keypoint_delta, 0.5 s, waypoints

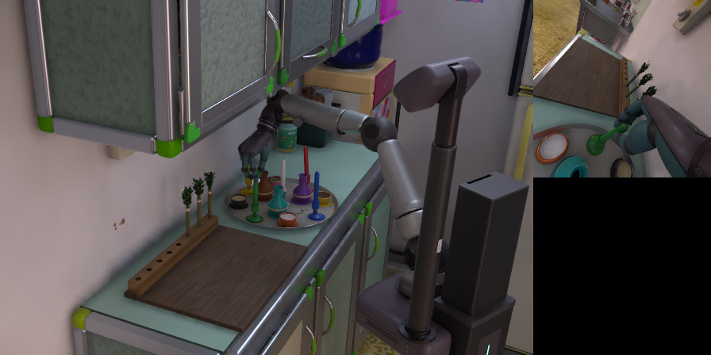R -9 822 1835, 1 100 -5, -68 -3 -73, 6, tips 15 35 124, 24 56 126, 6 56 124, -10 43 56, -22 42 51. Base. Camera 976, 1 41 91, 100 -3 0

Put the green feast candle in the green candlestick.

R500502501504500504496500494t500497500i500503500m500503500r500500500l500500500
